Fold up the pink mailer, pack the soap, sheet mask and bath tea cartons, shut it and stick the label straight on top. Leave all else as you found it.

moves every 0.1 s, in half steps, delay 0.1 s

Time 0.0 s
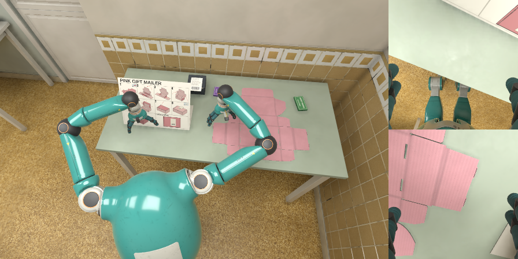C559 R530754419499600501402499480126t500425646i512574647m488574647e570717360 L423747409499600500598501521126t500575645i512426647m488426647e355702382

hold
E510499
E535497
E568495
E597492
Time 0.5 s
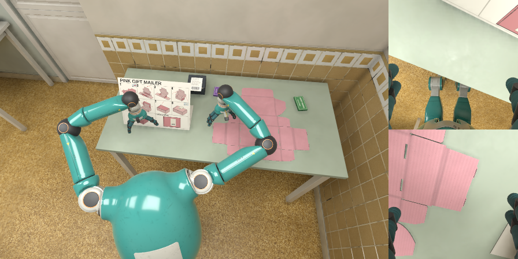C559 R530754419499600501402499480126t500425646i512574647m488574647e570717360 L423747409499600500598501521126t500575645i512426647m488426647e355702382

E612491
E609491
E589493
E555495
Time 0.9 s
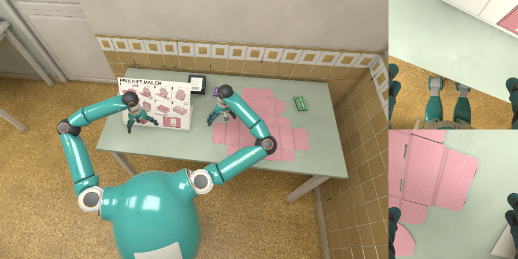C559 R530754419499600501402499480126t500425646i512574647m488574647e570717360 L423747409499600500598501521126t500575645i512426647m488426647e355702382

hold
hold
hold
hold
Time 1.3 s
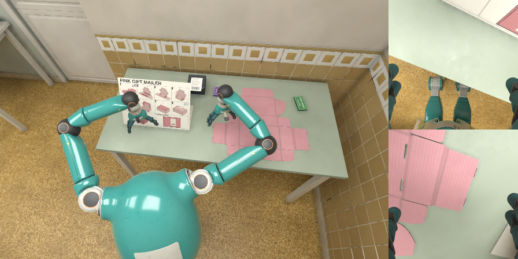C559 R530754419499600501402499480126t500425646i512574647m488574647e570717360 L423747409499600500598501521126t500575645i512426647m488426647e355702382

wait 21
B500499500
B499496500
B498494499
B498491499
B497488499
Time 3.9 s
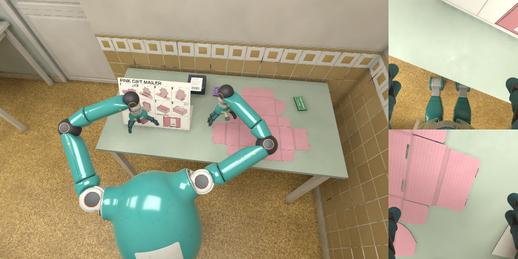C559 R531754419499600500402499480126t500425646i512574647m488574647e572717360 L424747409499600500598500521126t500575645i512426647m488426647e356702382

B497486499
B496484499
B495482499
B495480498
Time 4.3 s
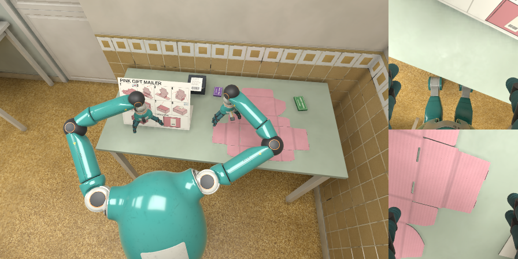C559 R538754419499600501402499480126t500425646i512574647m488574647e578717359 L431747409499600500598500521126t500575645i512426647m488426647e363702382

B495477498
B494475498
B493473498
B493472497
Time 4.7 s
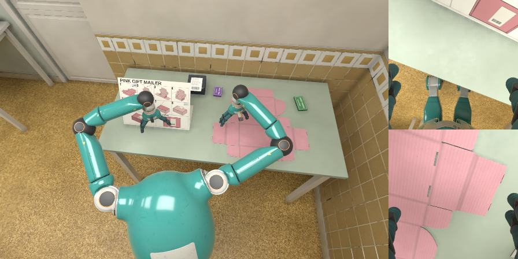C559 R547754418499600501402499481126t500425646i512574647m488574647e589717358 L440747409499600500598500520126t500575645i512426647m488426647e373702382

B493470497
B492468497
B492467497
B491465497
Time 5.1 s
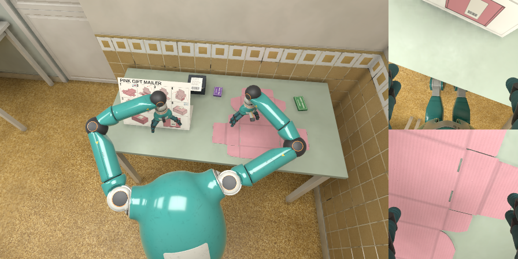C559 R564754417499600501402499481126t500425646i512574647m488574647e603717356 L456747408499600500598500519126t500575645i512426647m488426647e388702382

B491464497
B491463497
B491463497
B491462497
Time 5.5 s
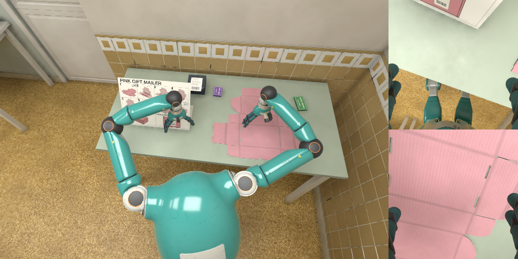C559 R581754415499600501402499482126t500425646i512574647m488574647e620717354 L474747407499600500598501518126t500575645i512426647m488426647e405702382

B490461497
B490461497
B490461497
B490461496
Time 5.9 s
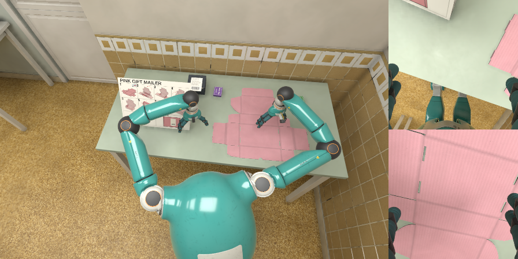C559 R597754413499600501401499483126t500425646i512574647m488574647e638717352 L490747406499600500598501517126t500575645i512426647m488426647e423702381

B490461496
B491461497
B491462497
B491463497
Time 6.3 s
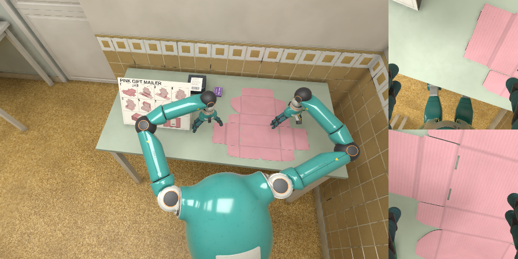C559 R619754410499600501401499484126t500425646i512574647m488574647e657717349 L511747405499600500599501516126t500575645i512426647m488426647e442702381

B491463497
B491464497
B491465497
B492466497
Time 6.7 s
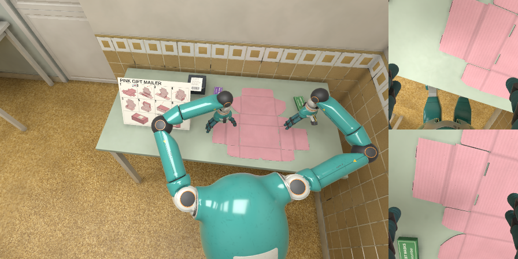C559 R637754408499600501401499485126t500425646i512574647m488574647e674717346 L529747404499600500599501515126t500575645i512426647m488426647e460702380

B492468497
B492470497
B493471498
B494473498
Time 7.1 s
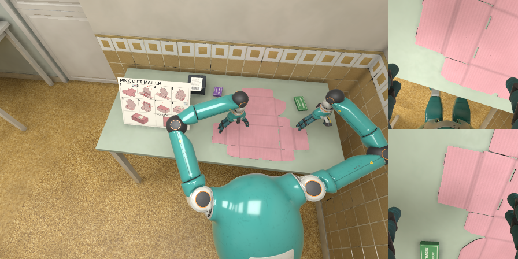C559 R653754406499600501401499486126t500425646i512574647m488574647e689717343 L545747402499600500599501514126t500575645i512426647m488426647e475702380

B494475498
B494477498
B495479498
B495481498
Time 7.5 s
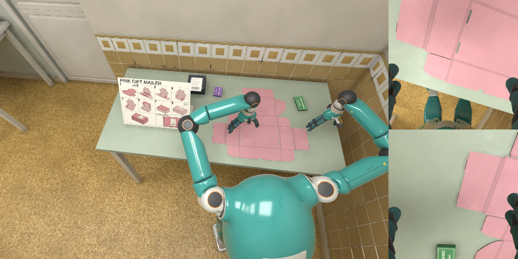C559 R664754404499600501401499487126t500425646i512574647m488574647e701717341 L556747401499600500599501514126t500575645i512426647m488426647e487702379

B496484499
B497486499
B497488499
B498491499
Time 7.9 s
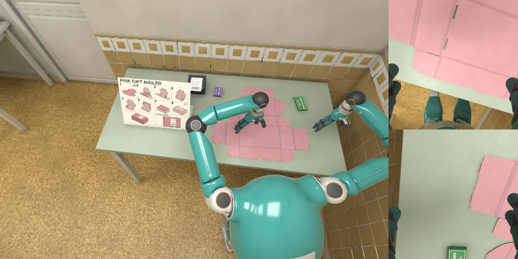C559 R673754403499600501401499487126t500425646i512574647m488574647e709717340 L566747400499600500599501513126t500575645i512426647m488426647e495702379

B498494499
B499496500
hold
hold
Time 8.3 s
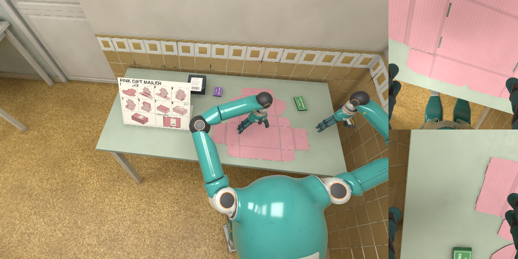C559 R677754402499600501401499488126t500425646i512574647m488574647e712717339 L569747400499600500599501513126t500575645i512426647m488426647e499702378

hold
hold
hold
hold
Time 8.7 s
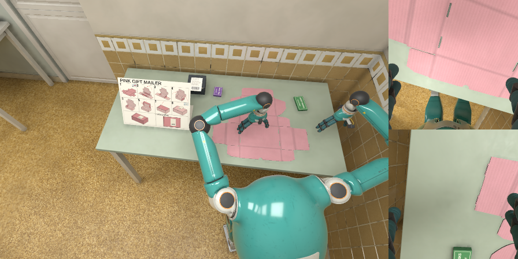C559 R677754402499600501401499487126t500425646i512574647m488574647e712717339 L569747400499600500599501513126t500575645i512426647m488426647e499702378

hold
L503502497497500499500
L508504491494500496500
L513506487493498492500e498502501
L518508483490498489500e496502499
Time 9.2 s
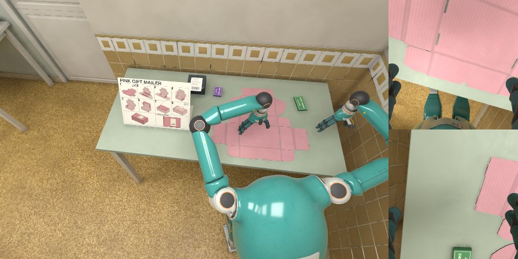C559 R677754402499600501401499487126t500425646i512574647m488574647e712717339 L570748399502600498599499513126t500575645i512426647m488426647e499702379

L523510475485498486500e496502499
L529510469479496482500e494508502
L534508465476494479500e492510503
L539506461475492477500e492512503
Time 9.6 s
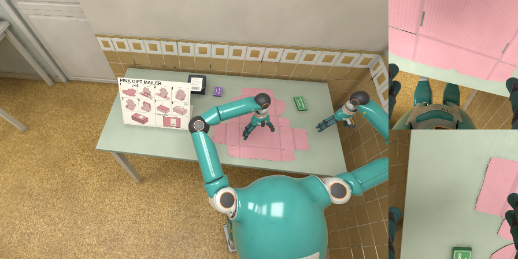C559 R677754402499600501401499487126t500425646i512574647m488574647e712717339 L576750393514598485598489517126t500575645i512426647m488426647e498703379

L543500460472490474500e492512503
L546494457465488472500e491514503
L551488457462484471500e491514503
L554480460460478469500e486518503
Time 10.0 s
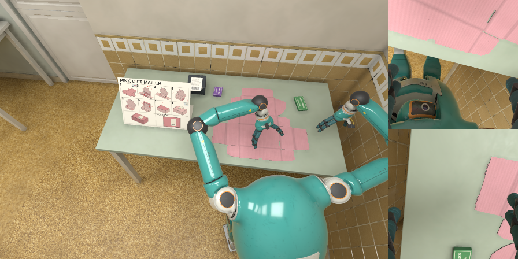C559 R677754402499600501401499487126t500425646i512574647m488574647e712717339 L587749383535587465592475529126t500575645i512426647m488426647e496705379

L554472467455474469500e484518501
L555464477451470468500e488516502
L556456489449466469500e485516501
L552454503446460472500e486522503
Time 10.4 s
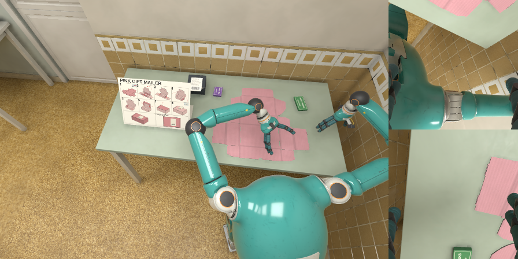C559 R677754402499600501401499487126t500425646i512574647m488574647e712717339 L600742376562561450576470557126t500575645i512426647m488426647e494709380

L548454522442456473500e484522501
L543458540439452477500e481522500
L537464557437448482500e484524501
L526474569434446487500e483522500
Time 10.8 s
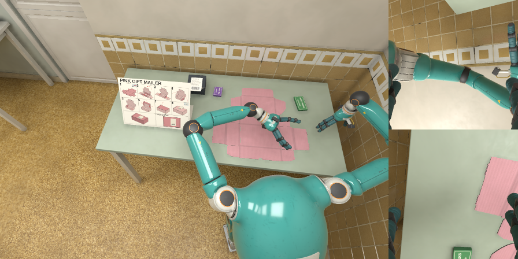C559 R677754402499600501401499487126t500425646i512574647m488574647e712716339 L611731382587525457546492588126t500575645i512426647m488426647e491713380

L517484574432446492500e482518498
L507492570427448496500e482514496
L499498553422454500500e481510494
L495502534418460503500e478504491
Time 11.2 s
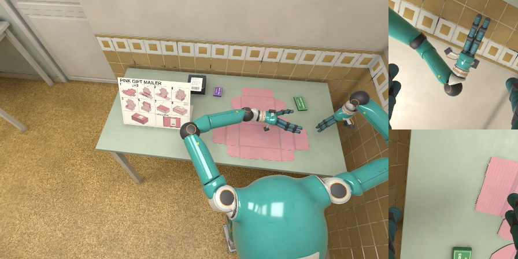C559 R677754402499600501401499487126t500425646i512574647m488574647e712717339 L615727396599506484513534593126t500575645i512426647m488426647e487716379

L492502513417466503500e482496489
L489508498413472507500
L487522492415472510500
L488536502423468516500
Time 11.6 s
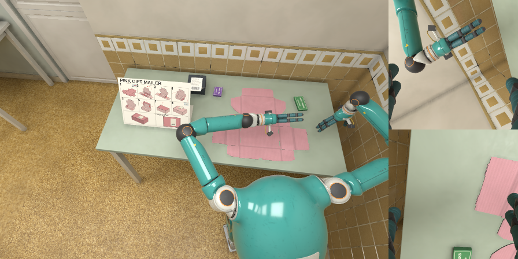C559 R677754402499600501401499487126t500425646i512574647m488574647e712717339 L613729401599509509488588546126t500575645i512426647m488426647e483715377

L491550524441466527500e507494502
L494554551470466536500e520494510
L494556570493470542500e535492515
L492548581507476546500e544494519
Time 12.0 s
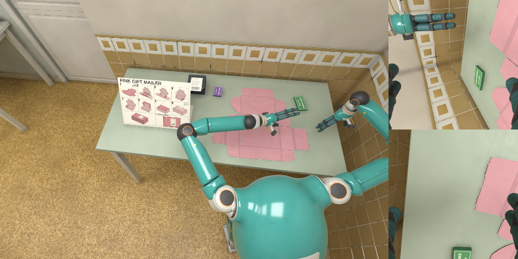C559 R677754402499600501401499487126t500425646i512574647m488574647e712716339 L610741409589536527461592507126t500575645i512426647m488426647e484714377

L489544578513482549500e547498520
L485540567511486549500e549500519
L480538553506490549500e548502517
L478534541504494547500e548504515
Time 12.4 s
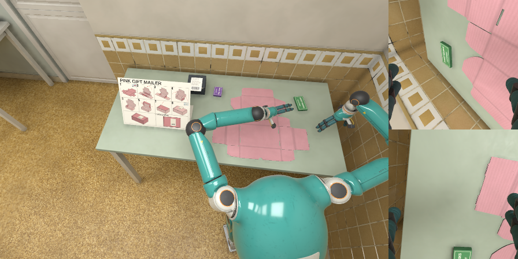C559 R677754402499600501401499487126t500425646i512574647m488574647e712716339 L607751425567562541430571506126t500575645i512426647m488426647e494714382

L476532529500498544500e544502512
L475528519495500542500e544500510
L476524510493502541500e541498507
L477520501492506539500e541500507
